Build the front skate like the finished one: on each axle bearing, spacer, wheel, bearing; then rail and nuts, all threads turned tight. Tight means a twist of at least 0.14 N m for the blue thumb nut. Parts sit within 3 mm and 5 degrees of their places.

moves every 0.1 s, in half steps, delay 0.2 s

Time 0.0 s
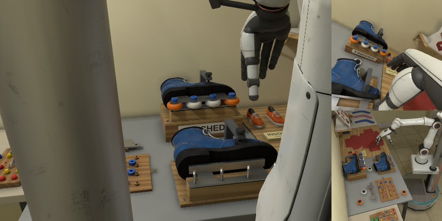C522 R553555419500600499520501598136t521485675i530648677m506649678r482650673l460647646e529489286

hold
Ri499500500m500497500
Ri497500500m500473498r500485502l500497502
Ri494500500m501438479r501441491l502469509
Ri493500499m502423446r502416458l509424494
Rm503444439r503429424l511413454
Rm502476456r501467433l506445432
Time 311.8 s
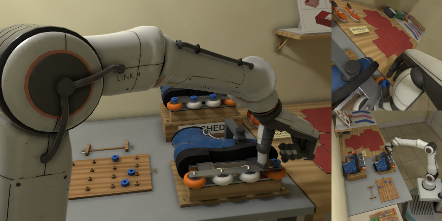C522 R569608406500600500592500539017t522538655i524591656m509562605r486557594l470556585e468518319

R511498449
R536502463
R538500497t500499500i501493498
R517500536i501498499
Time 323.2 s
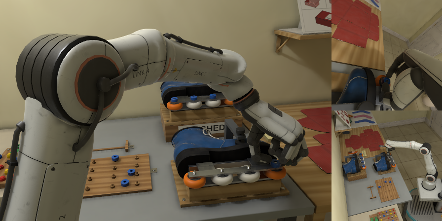C522 R568607403501600499594499467007t525548654i525589656m509564589r486561579l469559572e472522330

Rt500498500i500502500
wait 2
Rt500497500i500499500m500499503r500499502l500499502
R498500498500488500500m500498509r500496505l501498505
R498502498500474502500i499500501m500497511r501495507l501496506
R499500496500468500500m500499510r500498508l501498507
R500500498502468500500l501499505
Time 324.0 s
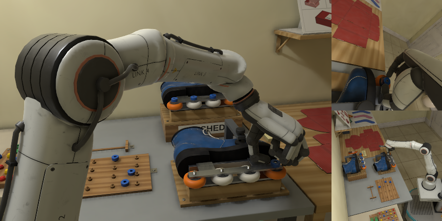C522 R567607403500600499595499470011t525544654i525590656m509563592r486560582l469558574e472522330

R500498498502468500500r499501504
R500498498502468500500l500500502
R500496498502468500500l500500501
R500496498502468500500
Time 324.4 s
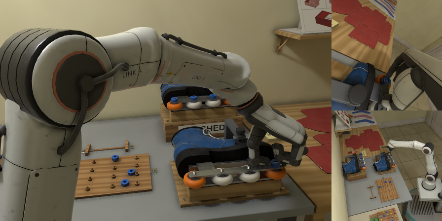C522 R568608403500600499600500497012t525543654i524591657m509561602r486558590l470556582e468519323

R500496500502468498500m500500501r500500501
R500498498502468500500m500500502r500500502l501500501
R500498498502468500500m500500503l501500502
R500498498500468500500r500500502
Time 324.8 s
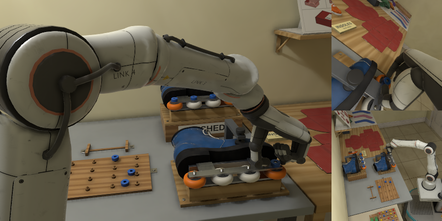C522 R568608403500600499598500518012t525543654i524591657m509561602r486558591l469556582e467518320

R496498487500480500500
R493496475502492500500
R507496482
R527498503
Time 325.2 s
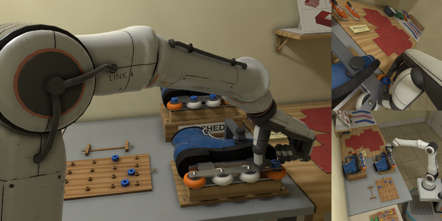C522 R568608403500600499592500539012t525543654i524592657m509561605r486558593l470556584e466518317

R519500527
R495500540
R472498527
R462500501
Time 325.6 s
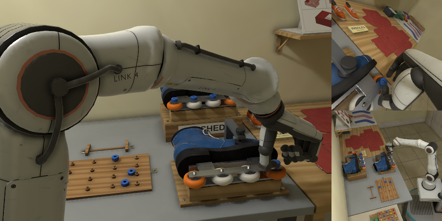C522 R571608403500600500592500540015t523540655i524591657m509561605r486558593l470556584e468518318

R477498472
R501498459
R527500469
R537502491i500494498
